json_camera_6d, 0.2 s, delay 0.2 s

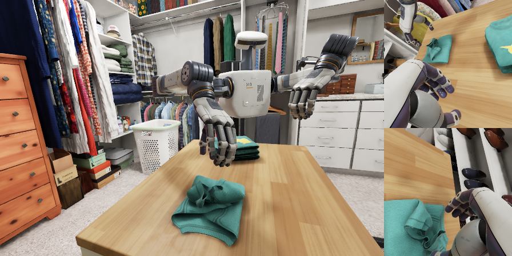R 53 66 419, -16 98 10, 55 17 -82, 67, tips 15 6 124, 21 87 125, 4 87 125, -12 88 121, -28 90 109. L 352 -44 548, 6 97 22, 95 -12 30, 28, tips 15 -26 124, 21 -69 126, 4 -69 125, -12 -68 121, -28 -71 109. Base. Camera 282, -5 -97 -22
{"right": {"position": [0.053, 0.066, 0.419], "rotation": [0.822, 0.070, 0.566, 0.549, 0.172, -0.818], "gripper": 0.067, "thumb": [0.015, 0.006, 0.124], "index": [0.021, 0.087, 0.125], "middle": [0.004, 0.087, 0.125], "ring": [-0.012, 0.088, 0.121], "little": [-0.028, 0.090, 0.109]}, "left": {"position": [0.352, -0.044, 0.548], "rotation": [-0.321, -0.194, 0.927, 0.946, -0.123, 0.301], "gripper": 0.028, "thumb": [0.015, -0.026, 0.124], "index": [0.021, -0.069, 0.126], "middle": [0.004, -0.069, 0.125], "ring": [-0.012, -0.068, 0.121], "little": [-0.028, -0.071, 0.109]}, "base": [0.000, 0.000, 0.000]}

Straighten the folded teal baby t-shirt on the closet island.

{"right": {"position": [0.058, 0.066, 0.432], "rotation": [0.671, 0.113, 0.733, 0.725, 0.108, -0.680], "gripper": 0.067, "thumb": [0.015, 0.006, 0.124], "index": [0.021, 0.087, 0.125], "middle": [0.004, 0.087, 0.125], "ring": [-0.012, 0.088, 0.121], "little": [-0.027, 0.090, 0.109]}, "left": {"position": [0.352, -0.044, 0.548], "rotation": [-0.321, -0.194, 0.927, 0.946, -0.123, 0.301], "gripper": 0.028, "thumb": [0.015, -0.026, 0.124], "index": [0.021, -0.069, 0.126], "middle": [0.004, -0.069, 0.125], "ring": [-0.012, -0.069, 0.121], "little": [-0.028, -0.070, 0.109]}, "base": [0.000, 0.000, 0.000]}
